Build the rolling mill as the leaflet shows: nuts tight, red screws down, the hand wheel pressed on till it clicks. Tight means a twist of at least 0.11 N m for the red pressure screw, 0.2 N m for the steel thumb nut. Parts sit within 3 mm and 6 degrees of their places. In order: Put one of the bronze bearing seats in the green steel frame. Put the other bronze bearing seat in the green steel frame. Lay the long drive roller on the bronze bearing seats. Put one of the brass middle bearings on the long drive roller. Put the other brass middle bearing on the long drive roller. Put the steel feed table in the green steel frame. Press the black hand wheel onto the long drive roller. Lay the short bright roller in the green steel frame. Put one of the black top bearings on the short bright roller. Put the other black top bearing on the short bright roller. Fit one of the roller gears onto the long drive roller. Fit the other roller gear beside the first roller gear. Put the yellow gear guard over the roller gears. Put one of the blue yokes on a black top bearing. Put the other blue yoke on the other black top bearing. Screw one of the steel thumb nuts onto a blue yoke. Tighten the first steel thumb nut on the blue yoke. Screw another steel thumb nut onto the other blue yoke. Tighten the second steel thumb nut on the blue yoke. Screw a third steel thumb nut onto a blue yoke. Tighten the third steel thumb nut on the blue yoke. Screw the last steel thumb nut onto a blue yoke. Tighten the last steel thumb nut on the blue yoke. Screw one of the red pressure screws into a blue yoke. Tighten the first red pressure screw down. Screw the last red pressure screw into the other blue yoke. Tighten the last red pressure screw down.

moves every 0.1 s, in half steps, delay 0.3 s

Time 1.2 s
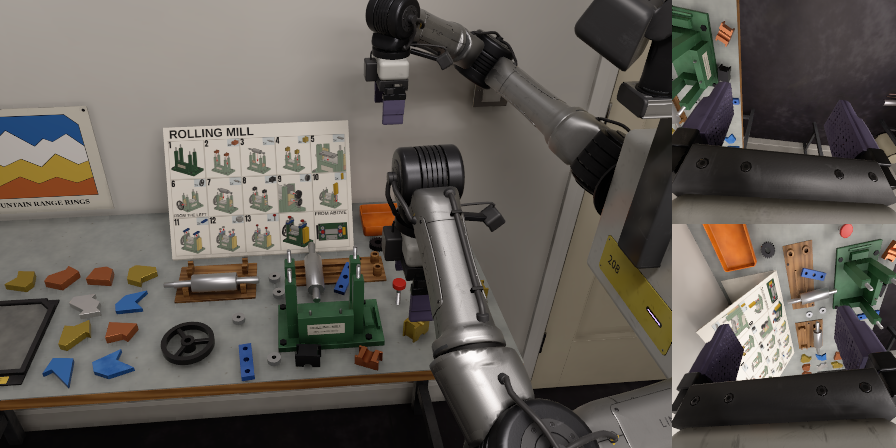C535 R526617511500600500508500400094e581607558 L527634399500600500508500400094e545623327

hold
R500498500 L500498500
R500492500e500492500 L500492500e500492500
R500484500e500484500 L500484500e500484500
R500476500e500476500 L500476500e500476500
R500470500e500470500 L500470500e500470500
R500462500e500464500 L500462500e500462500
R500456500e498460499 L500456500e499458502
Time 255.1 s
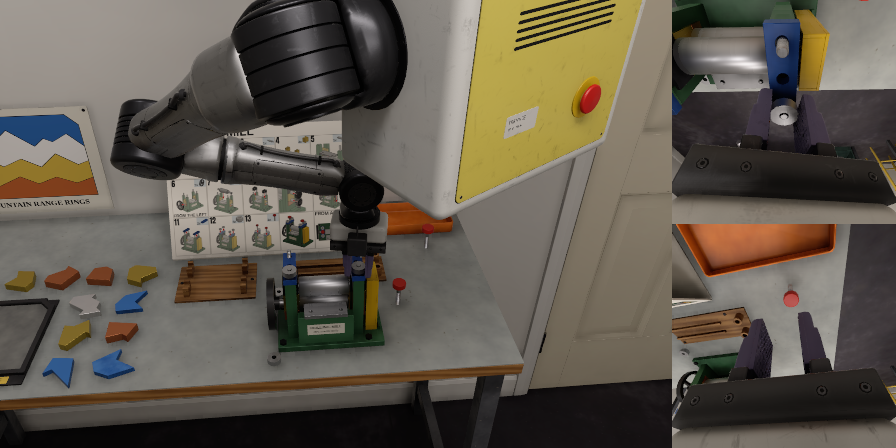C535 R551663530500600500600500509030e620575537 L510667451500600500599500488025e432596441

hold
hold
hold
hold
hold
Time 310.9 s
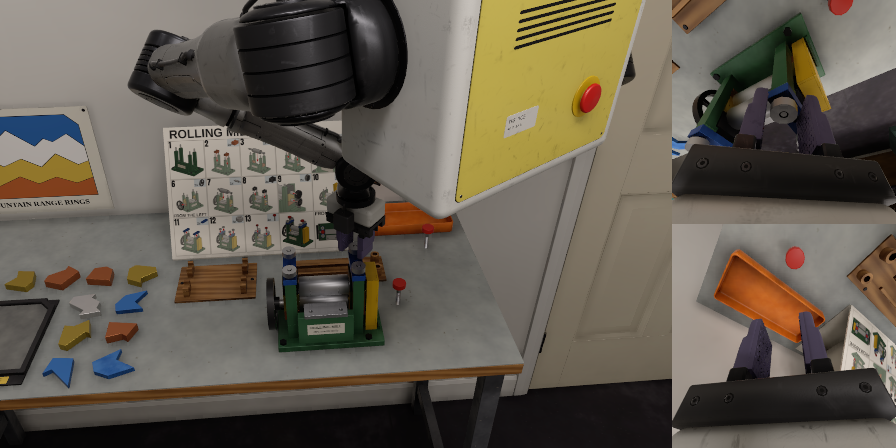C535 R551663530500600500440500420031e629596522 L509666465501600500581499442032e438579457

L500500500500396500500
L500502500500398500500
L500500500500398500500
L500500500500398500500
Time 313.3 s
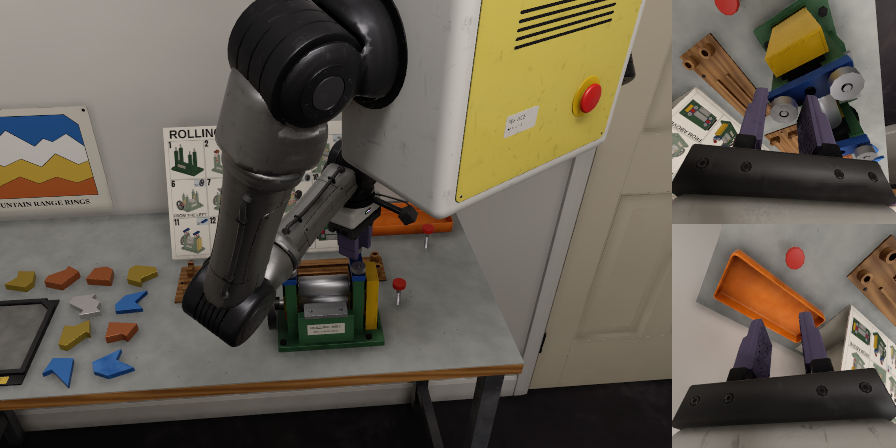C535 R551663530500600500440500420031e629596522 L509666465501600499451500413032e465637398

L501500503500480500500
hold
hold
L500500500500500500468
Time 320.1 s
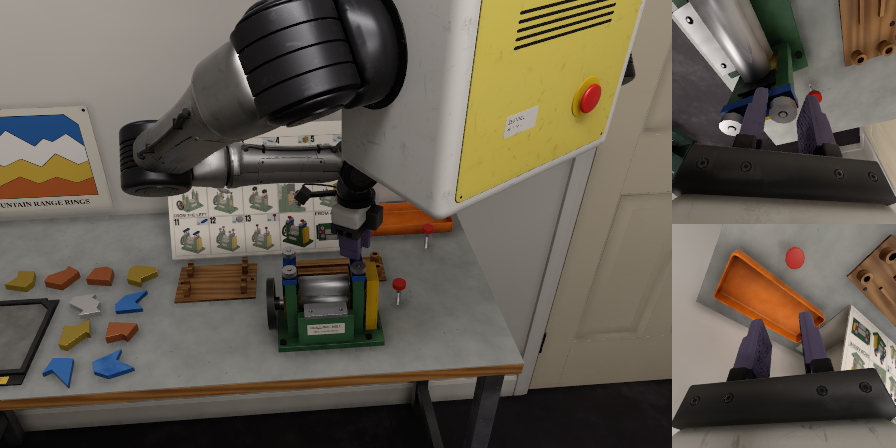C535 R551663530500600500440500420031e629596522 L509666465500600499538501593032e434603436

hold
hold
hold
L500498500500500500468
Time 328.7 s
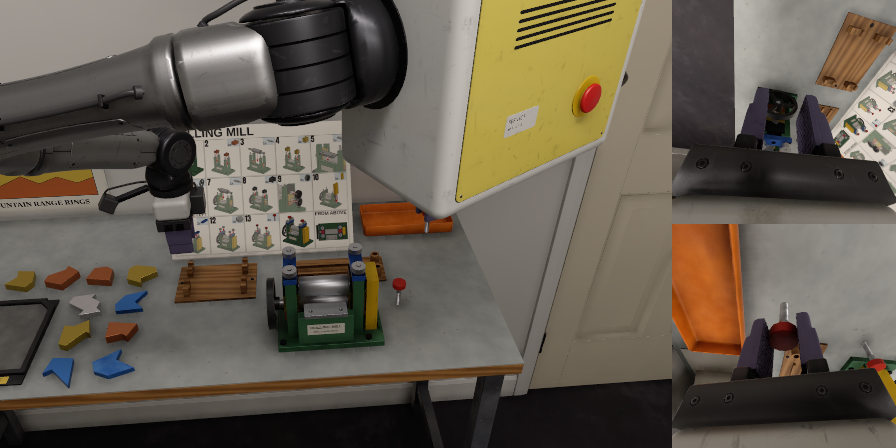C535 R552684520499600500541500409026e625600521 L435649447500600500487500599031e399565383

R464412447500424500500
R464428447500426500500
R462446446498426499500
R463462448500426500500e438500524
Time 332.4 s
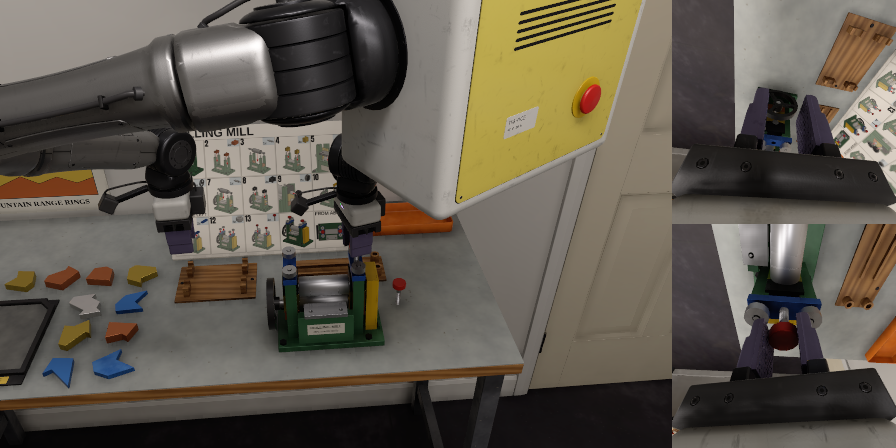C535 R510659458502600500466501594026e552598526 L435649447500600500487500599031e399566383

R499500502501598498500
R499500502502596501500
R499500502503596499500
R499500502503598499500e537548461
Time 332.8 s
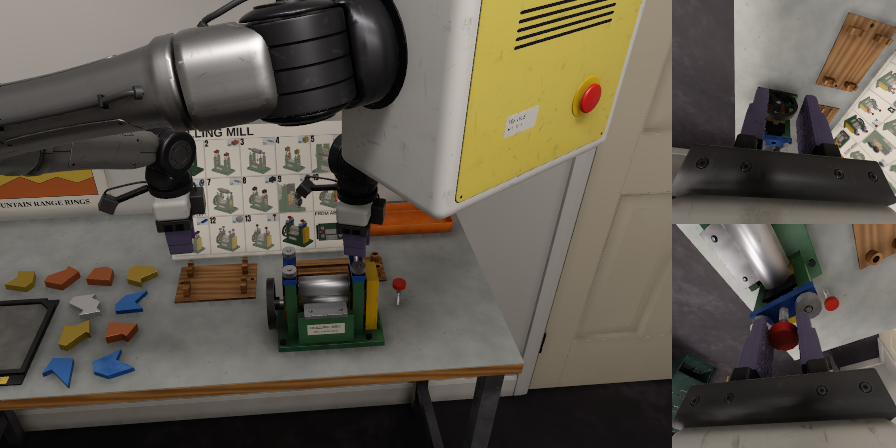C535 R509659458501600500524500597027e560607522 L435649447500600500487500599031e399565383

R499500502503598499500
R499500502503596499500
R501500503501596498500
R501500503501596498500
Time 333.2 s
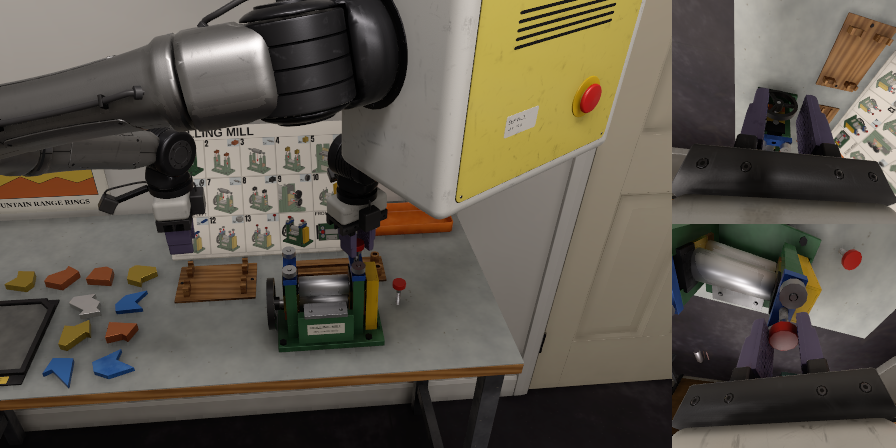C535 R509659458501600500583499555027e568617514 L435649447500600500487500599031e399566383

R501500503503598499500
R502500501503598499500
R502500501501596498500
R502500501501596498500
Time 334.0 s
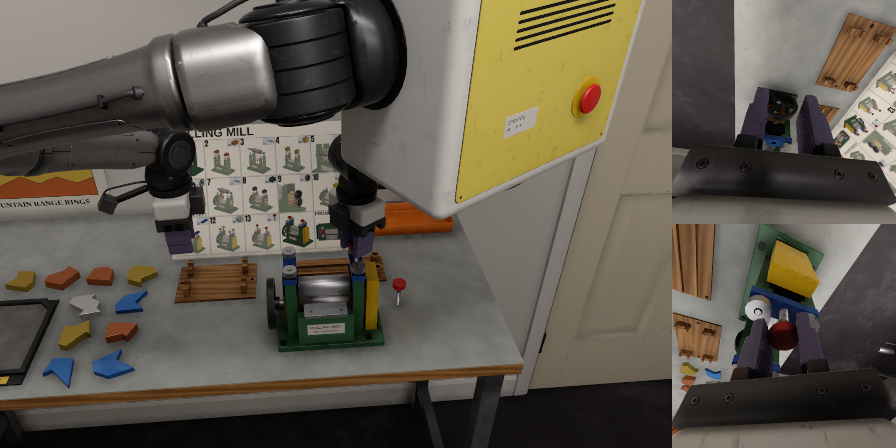C535 R509659458501600500554499416026e580634492 L435649447500600500487500599031e399566383

hold
hold
R502500501501540498500
R502500501501582498500
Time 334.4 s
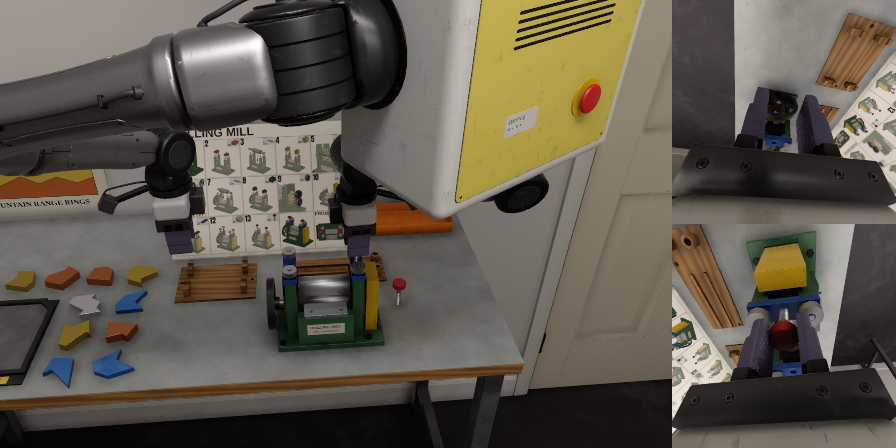C535 R509659458501600500513500401026e583637482 L435649447500600500487500599031e399566383

R503500499503596499500e510512448
R503500499503596499500e505504480
R502500501503596499500e500500496
R503500499503598499500e500500500
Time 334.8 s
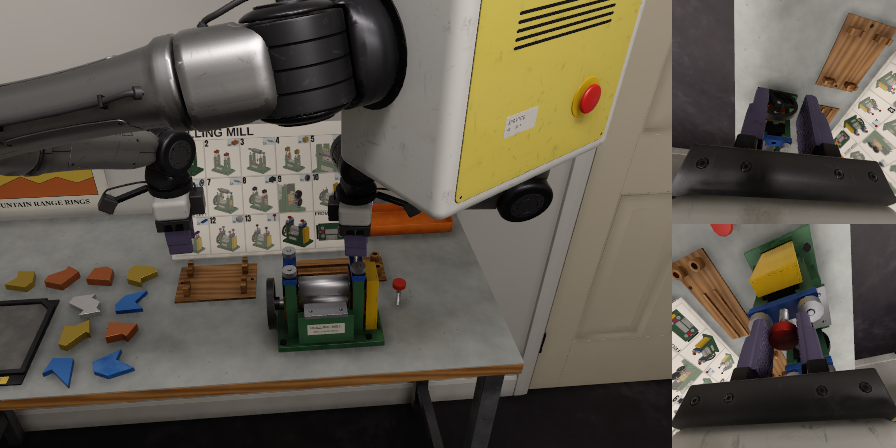C535 R509659458501600500482500402026e584639475 L435649447500600500487500599031e399566383

R501500498503598499500e499500502
R501500498501596498500e499500502
R501500498501596498500e500500500
R501500498503596499500e500500500
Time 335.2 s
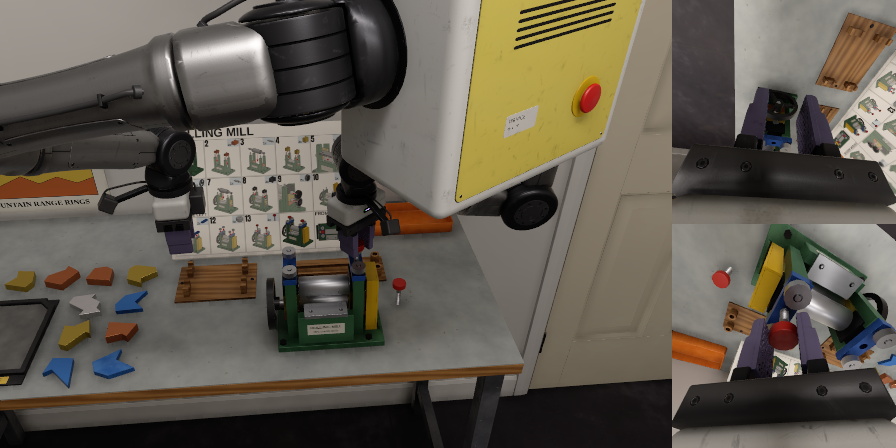C535 R509659458501600500420501440026e585640472 L434649447500600500487500599031e399565383

R501500498503598499500e500500500
R501500498501598498500e500502500
R500500500501598498500e499502497
R500500500501590498500e501500498
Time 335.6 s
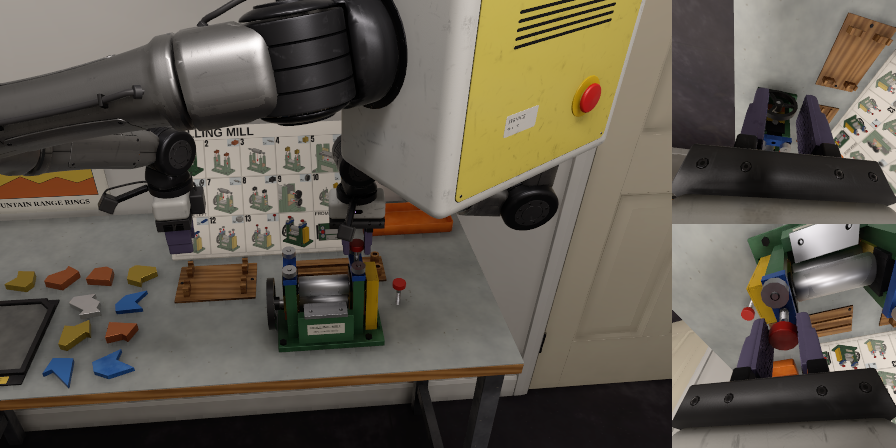C535 R509659458501600500400501501026e585640472 L435649447500600500487500599031e399565383

R500500500500556500500e500500500
R500500500500520500500
hold
hold
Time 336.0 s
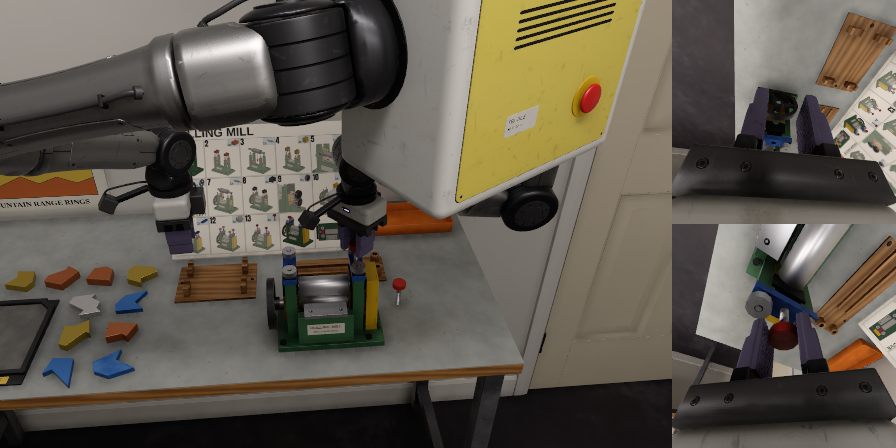C535 R509659458502600500433501574026e585640471 L435649447500600500487500599031e399565383

R500500500500500500515
R500500500500500500509
hold
hold
hold
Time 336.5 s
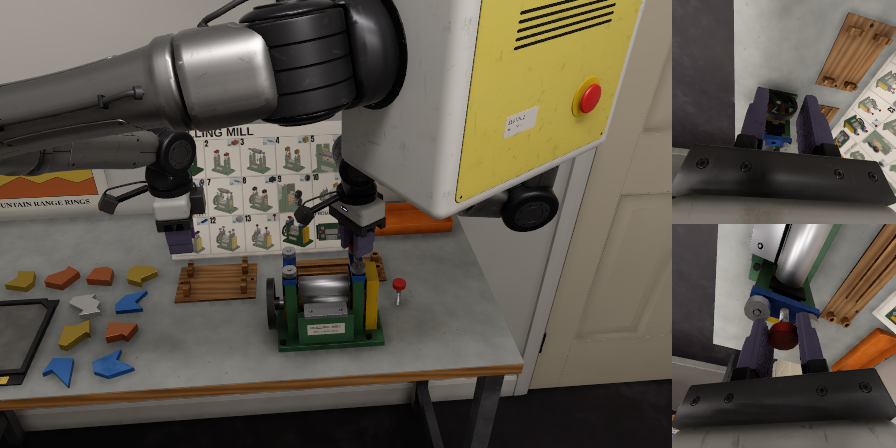C535 R509659458501600500440501580026e585640471 L435649447500600500487500599031e399566383

hold
R500500500500492500500
R500500500500454500500
R500500500499414502500e490482573
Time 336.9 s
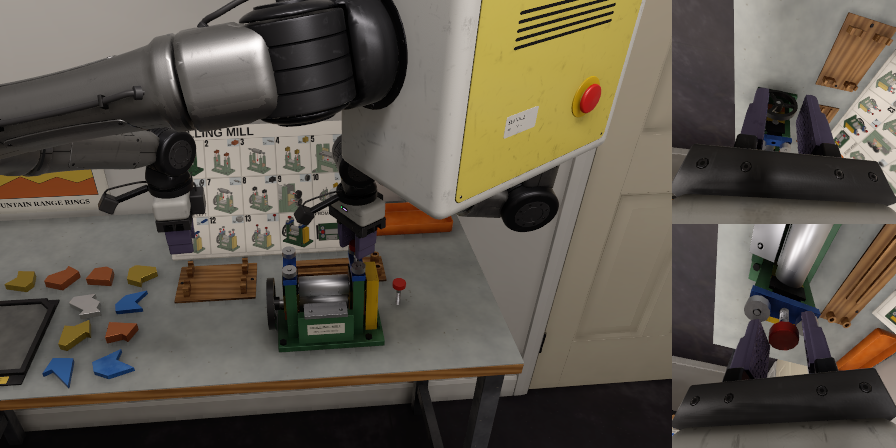C535 R509659458501600500440501580035e585640471 L435649447500600500487500599031e399566383

R499500502497398501500
R502500501498394499500
R501500498498394499500e477468579
R500500500497394501500
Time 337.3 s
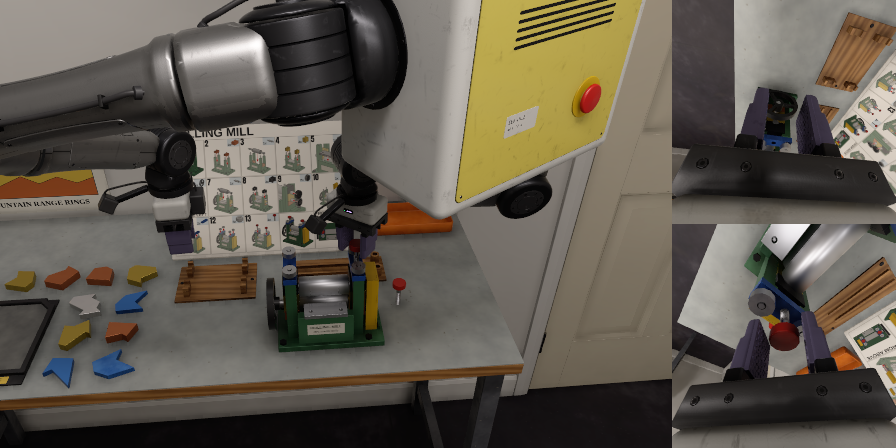C535 R509659458501600500411501546035e584638479 L435649447500600500487500599031e399566383

R499500502497394501500
R500500500497394498500
R499500502498396499500e467458562
R499498502497394501500
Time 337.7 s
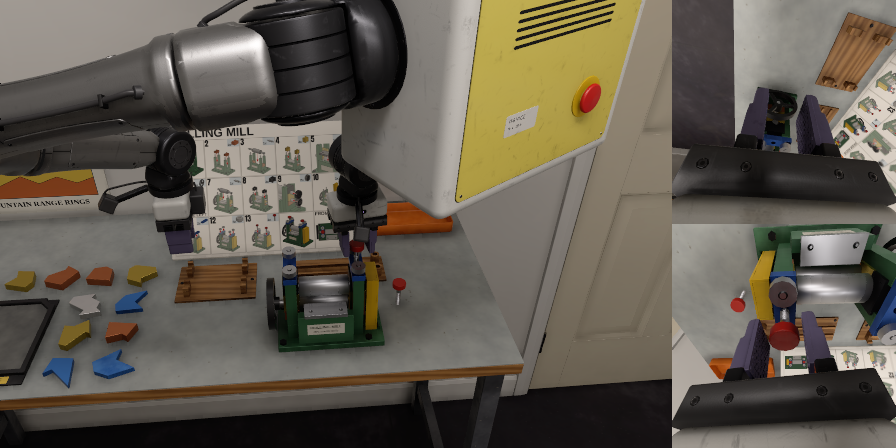C535 R509660458501600501405501467035e579632496 L435649447500600500487500599031e399565383

R500498500497394501500
R501500498498394499500
R500500500498394499500e460452544
R499498502497396501500
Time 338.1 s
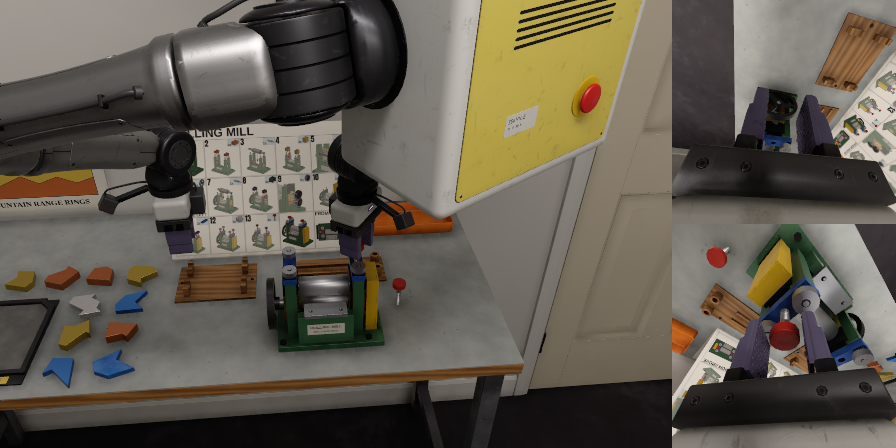C535 R509659458501600500459501409035e572623509 L435649447500600500487500599031e399566383

R499498502497396501500
R501500498498394499500
R500500500498394499500
R498500499498394499500e454444527
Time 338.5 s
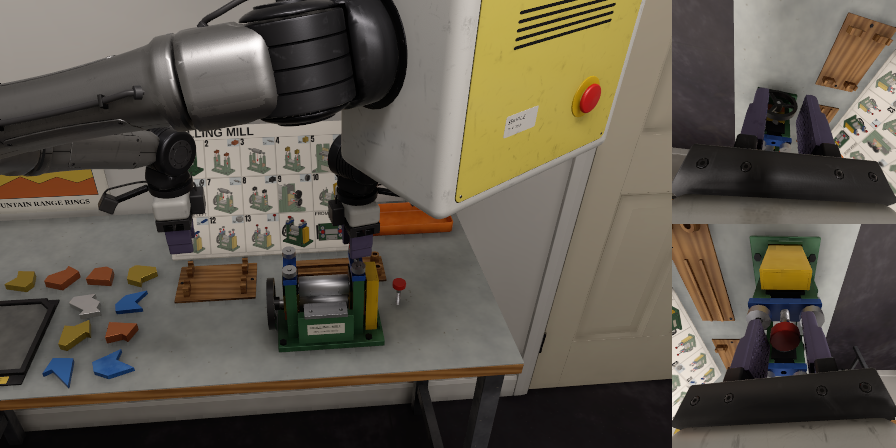C535 R509659458501600500528500404035e564612518 L435649447500600500487500599031e399566383

R500500500497396501500
R499498502497394501500
R500498500498394499500
R498500499498394499500
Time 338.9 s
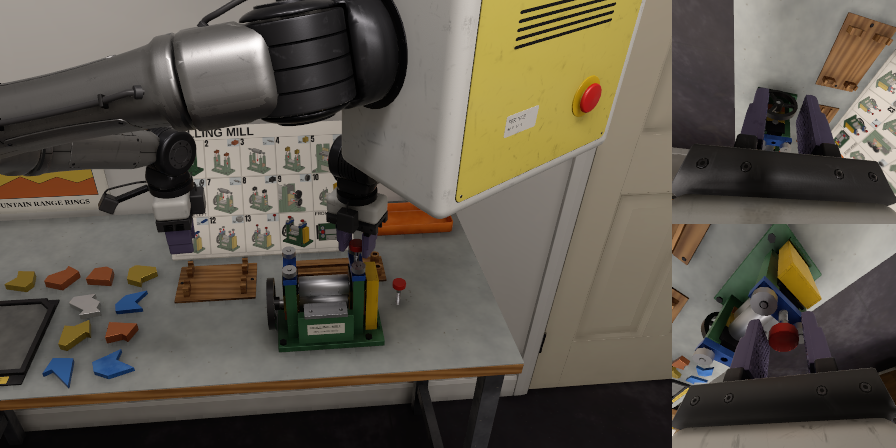C535 R509660458501600500593499464035e555601524 L435649447500600500487500599031e399565383

R500500500497394501500
R500498500497394501500
R500498500499394502500
R500500500500396500500
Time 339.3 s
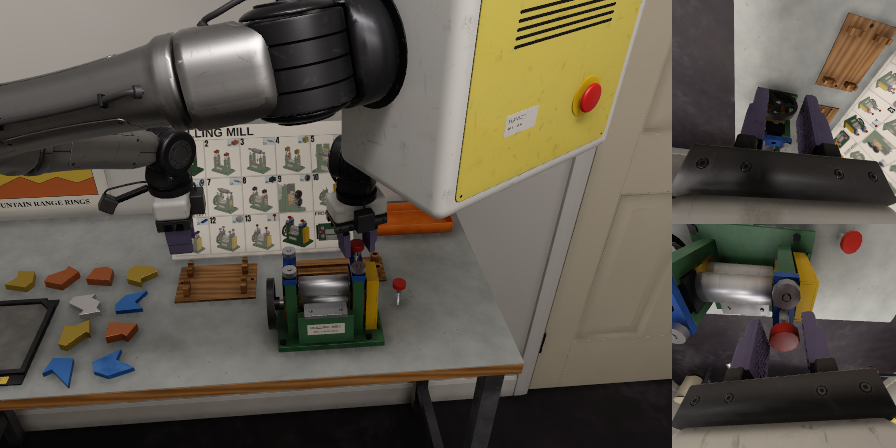C535 R509660458501600500590499543035e545590527 L435649447500600500487500599031e399565383

R500500500498396499500
R498500499498394499500
R500500500497394501500e476470493
R500498500497394501500e496492500
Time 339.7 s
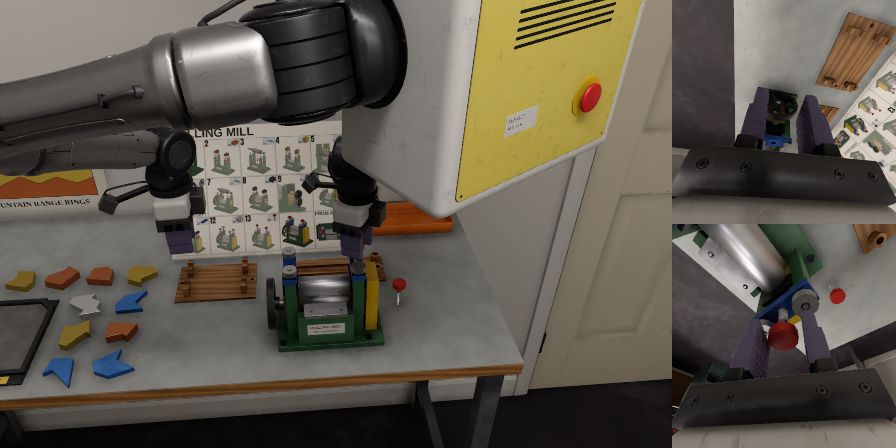C535 R510660458501600500531499595035e535578527 L435649447500600500487500599031e399565383

R502498501498394499500
R498500499500394500500e459456479
R497500501499394502500
R500500500498400499500
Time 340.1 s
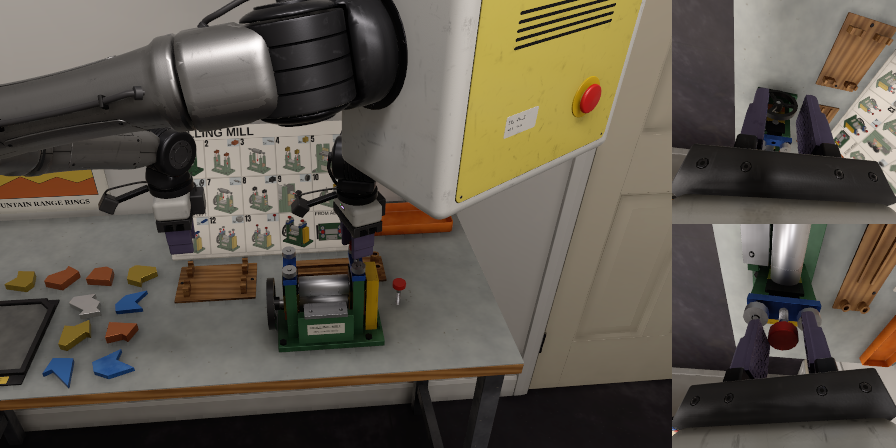C535 R510660458501600500453501588035e529571525 L435649447500600500487500599031e399566383

R500500500498438499500
R500500500
R502500501500498500500
hold
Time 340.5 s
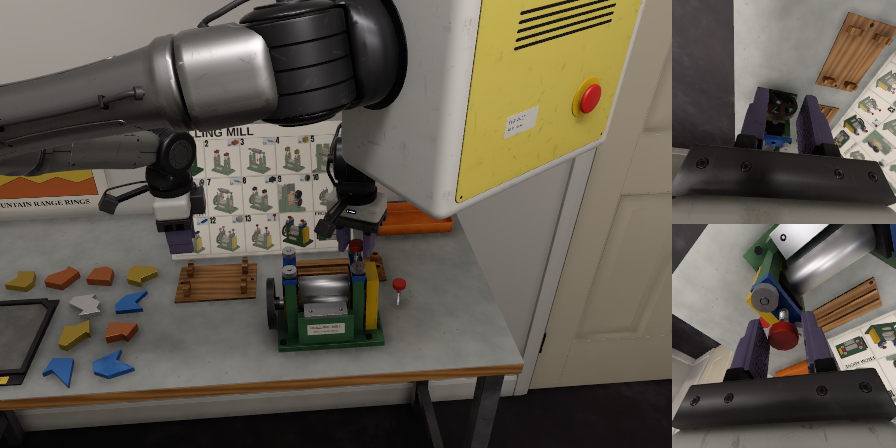C535 R509660458501600500405501532035e519560519 L435649447500600500487500599031e399566383

R500500500500500500465
hold
hold
hold
hold
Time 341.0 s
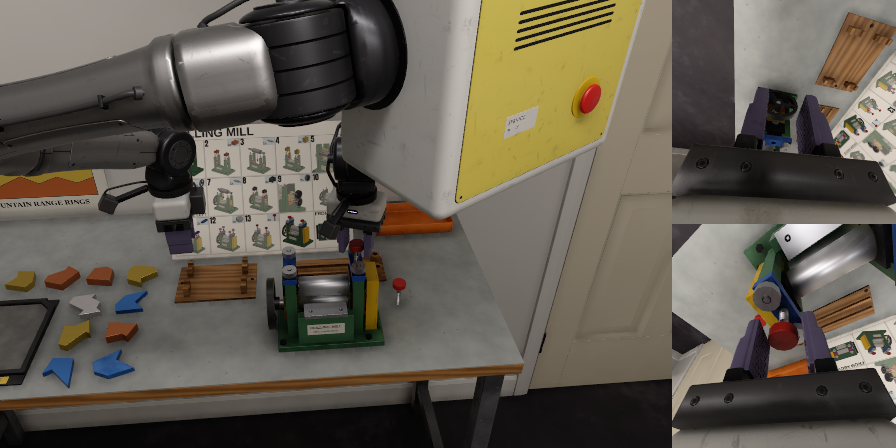C535 R509660458501600500404501528035e518558518 L435649447500600500487500599031e399566383

hold
R500500500500508500500
R498500499500544500500
R498500499500582500500
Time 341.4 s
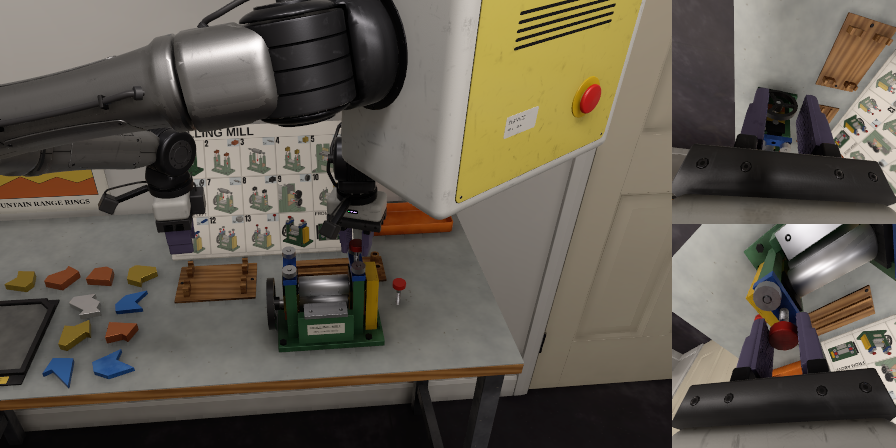C535 R510660458501600500404501528027e518558518 L435649447500600500487500599031e399566383

R498500499502598501500e550556534
R498500499503602499500
R498500499500602500500
R498500499500600500500
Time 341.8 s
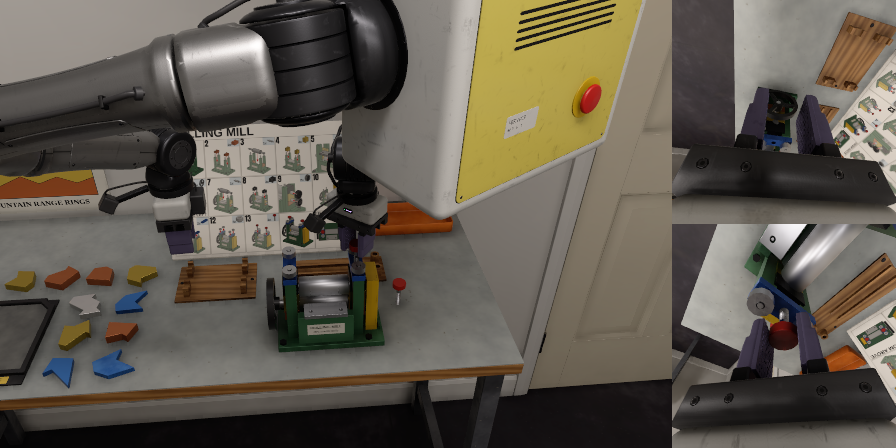C535 R510660458501600500424501565027e522563521 L435649447500600500487500599031e399566383

R497500501502600501500
R497500501502602501500
R499500502502602501500
R499500502502600501500
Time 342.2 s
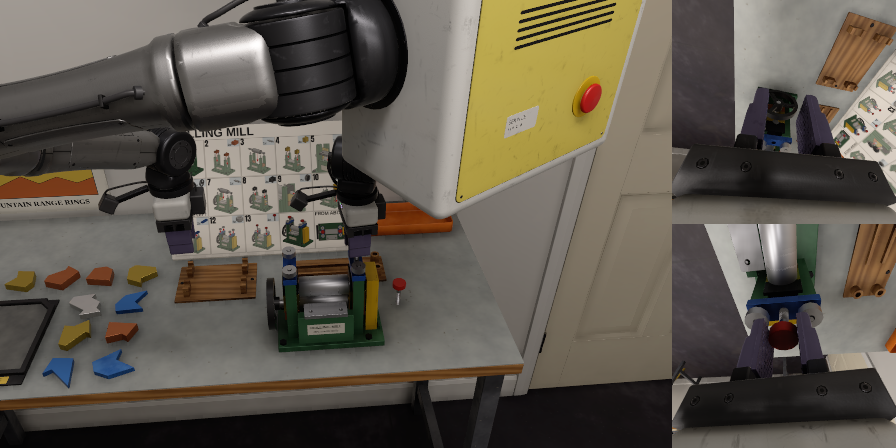C535 R510660458502600500492500600027e533575526 L435649447500600500487500599031e399565383

R499500502503602499500
R499500502501602498500
R499500502501600498500
R499500502503602499500
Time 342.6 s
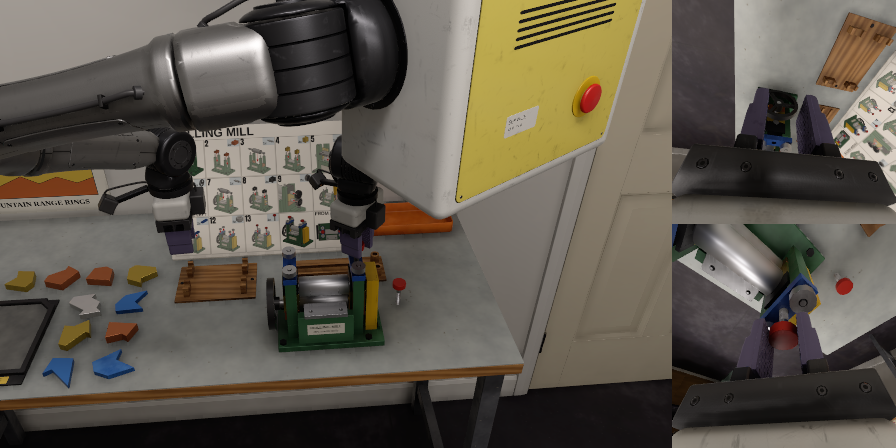C535 R510660458501600500564500577027e543587528 L435649447500600500487500599031e399565383

R499500502503602499500
R501500503503602499500
R501500503503600499500
R501500503501600498500
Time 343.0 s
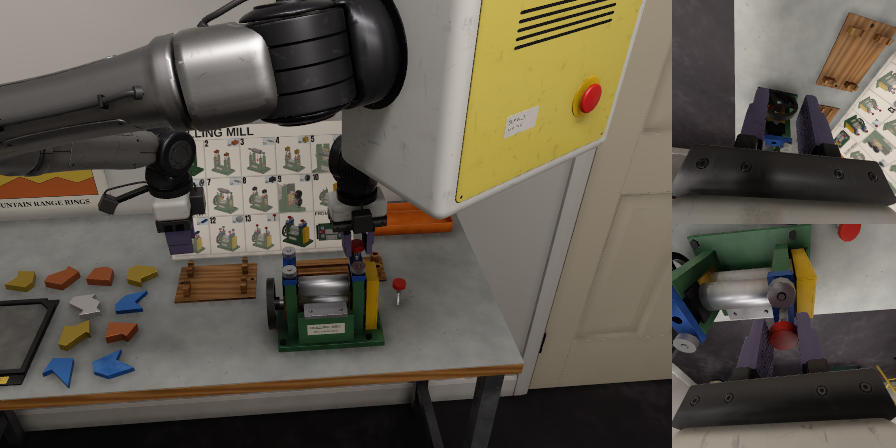C535 R509660458501600500600499509027e552599526 L435649447500600500487500599031e399565383

R501500503500602500500
R501500503503602499500
R502500501503600499500
R502500501501600498500
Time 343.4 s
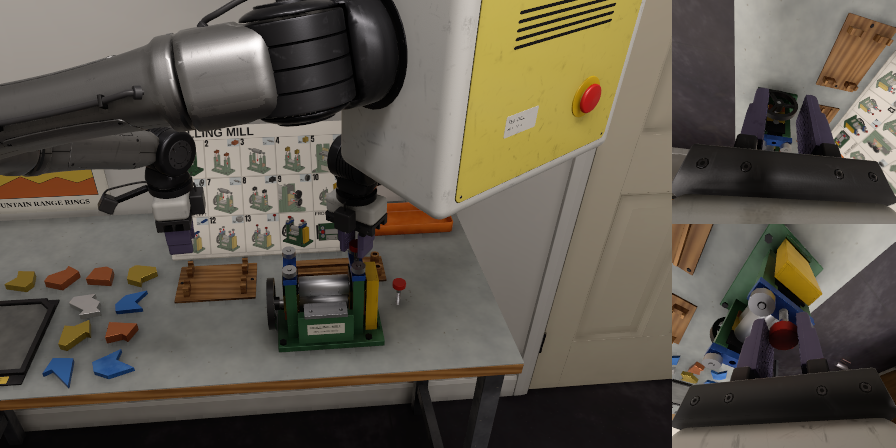C535 R509660458501600500577499437026e561610520 L435649447500600500487500599031e399565383

R502500501500600500500
R502500501502602501500
R502500501503602499500
R502502501501600498500
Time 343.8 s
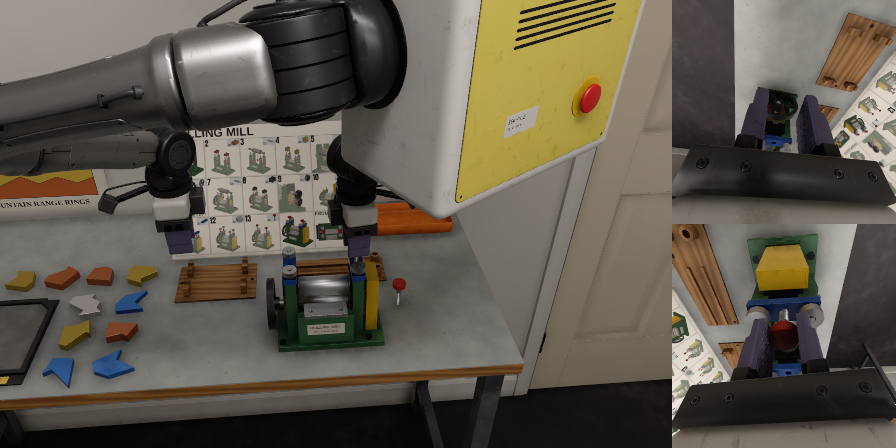C535 R509660458501600500521500402027e570620512 L435649447500600500487500599031e399565383

R503502499501600498500e527534446
R503502499503594499500
R503502499503558499500
R503502499500520500500
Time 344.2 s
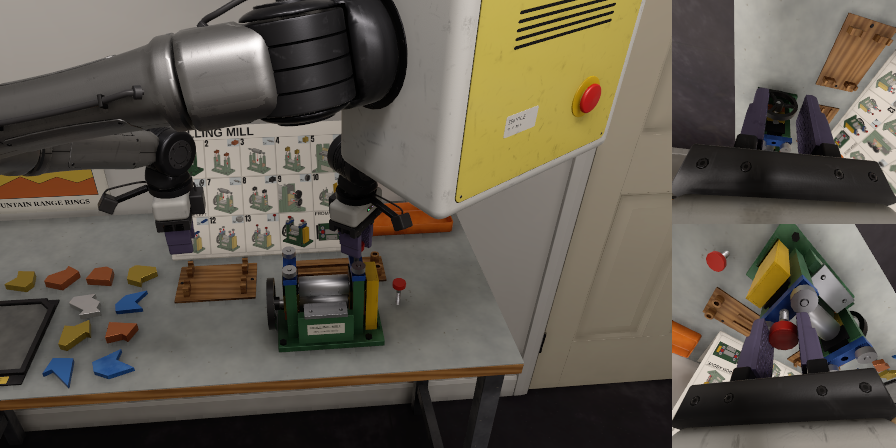C535 R509660458501600500438501422026e577629500 L435649447500600500487500599031e399565383

hold
hold
R503502499501498498515
R503502499501498498509
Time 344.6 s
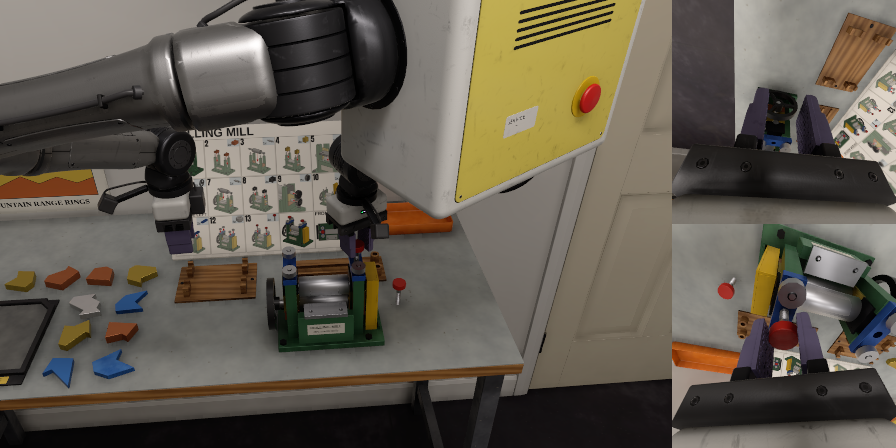C535 R509660458501600500414501449026e581633493 L434649447500600500487500599031e399565383

hold
R499500497
R497498498499474502500
R498498499497432501500
R499500502498404499500
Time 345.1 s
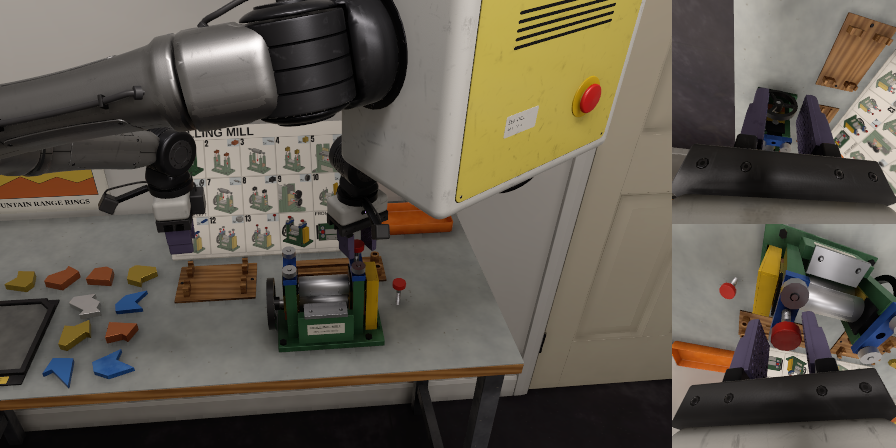C535 R510660458502600500414502449041e581633493 L435649447500600500487500599031e399566383

R500500500498396499500e467460564
R500500500497394501500
R499500502497394501500
R500498500497396501500
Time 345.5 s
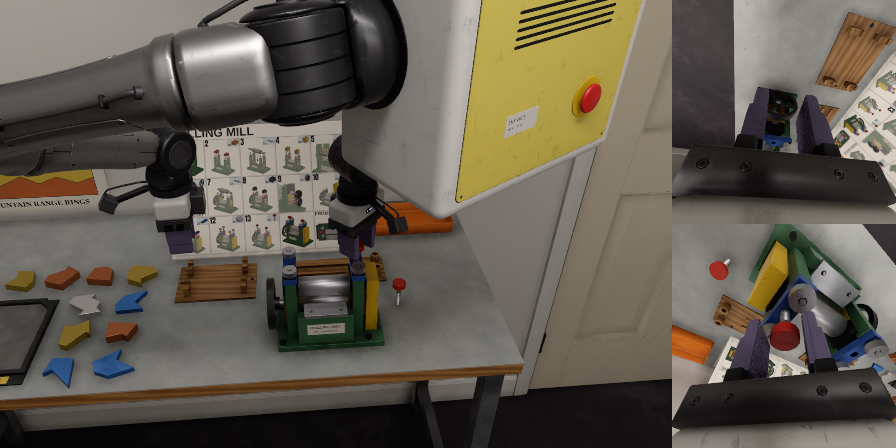C535 R509660458501600500444501417035e577629500 L435649447500600500487500599031e399566383

R499498497497396501500
R500500500498396499500
R500500500498394499500e458448540
R500500500497396501500
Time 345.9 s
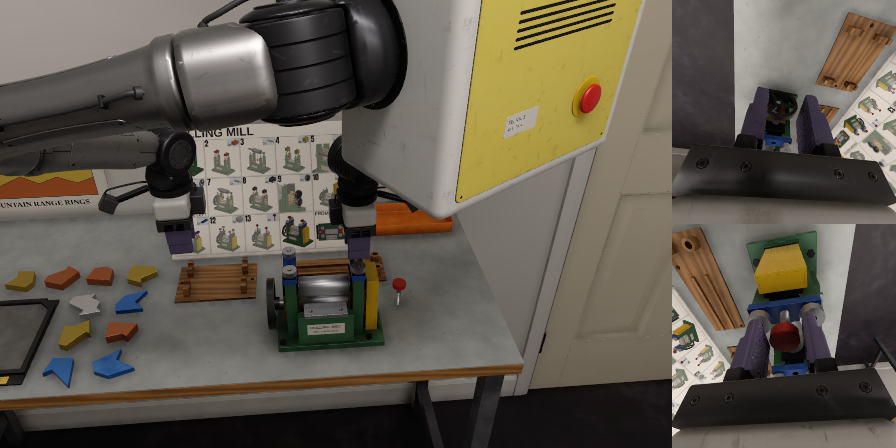C535 R509660458501600500522500402035e570620512 L435649447500600500487500599031e399566383

R500500500497396501500
R500498500498396499500
R497498501498396499500
R499500502497394501500
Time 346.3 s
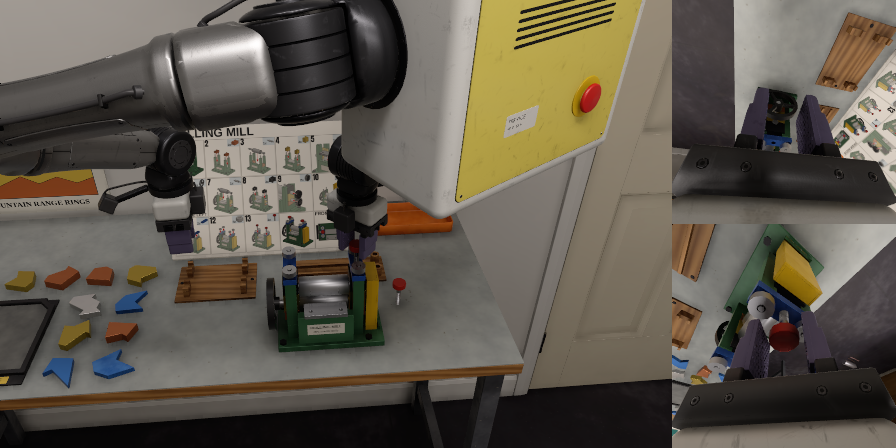C535 R509660458501600500585499448035e561609521 L435649447500600500487500599031e399565383

R500500500497394501500
R500498500498396499500
R500498500500396500500
R500500500499396502500
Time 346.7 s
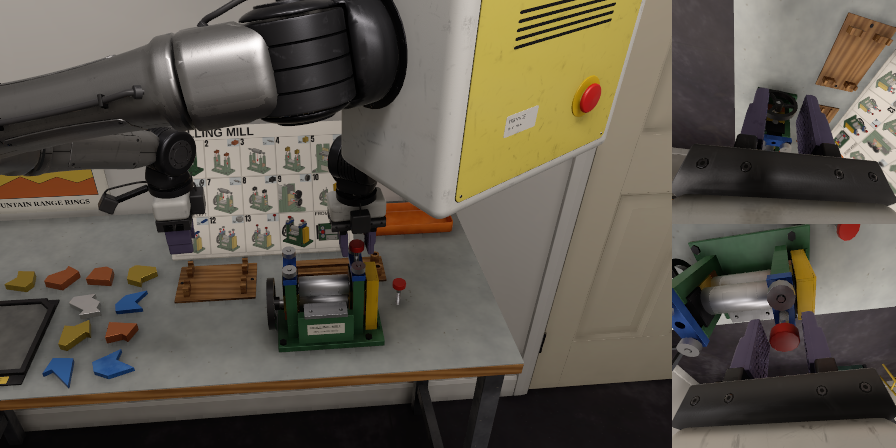C535 R509660458501600500599499515035e552598526 L435649447500600500487500599031e399565383

R500500500497396501500
R500500500498396499500
R500498500498396499500
R500498500498396499500
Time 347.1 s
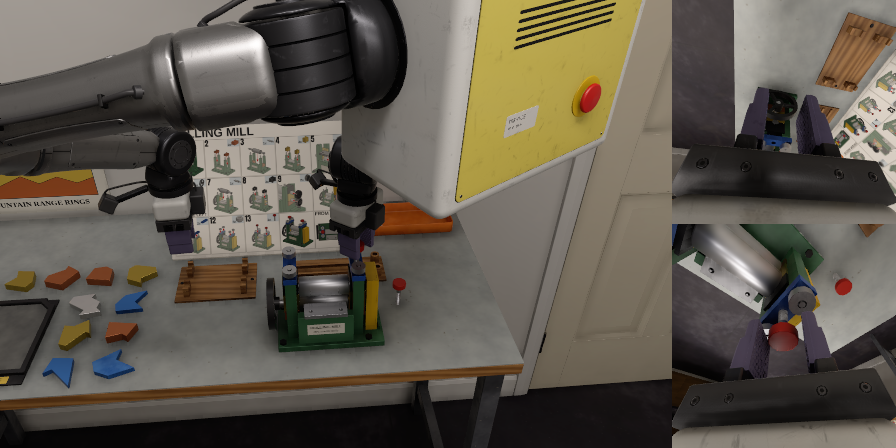C535 R509660458501600500549499587035e542586528 L435649447500600500487500599031e399565383

R500500500497394501500
R498500499497394501500
R500498500498396499500
R500498500500420500500
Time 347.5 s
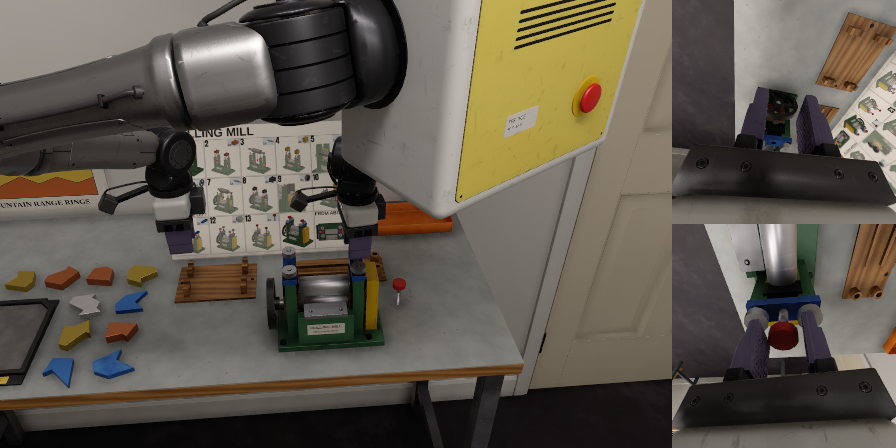C535 R510660458501600500471500596035e531574526 L435649447500600500487500599031e399565383

R500500500500462500500
hold
hold
hold
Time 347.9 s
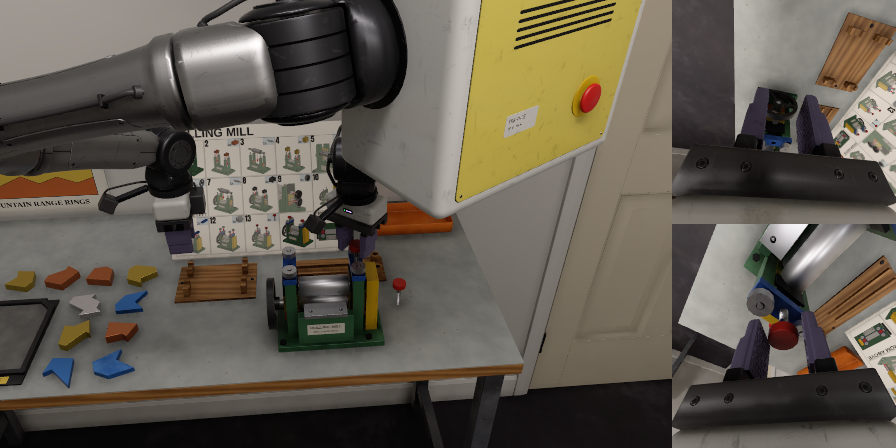C535 R509660458501600500414501551035e521562520 L435649447500600500487500599031e399565383

R500500500500500500465
hold
hold
hold
hold
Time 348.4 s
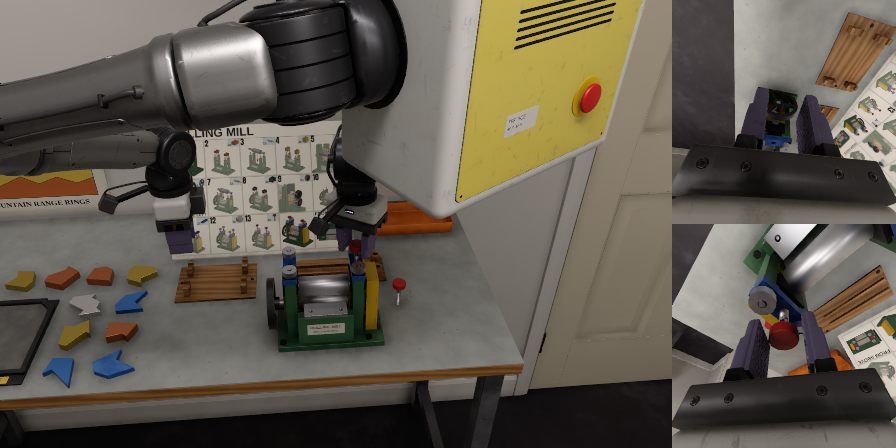C535 R510660458501600500412501548035e521562520 L435649447500600500487500599031e399565383

hold
R500500500500524500500
R500500500500564500500
R500500500500592500500
R500500500500600500500
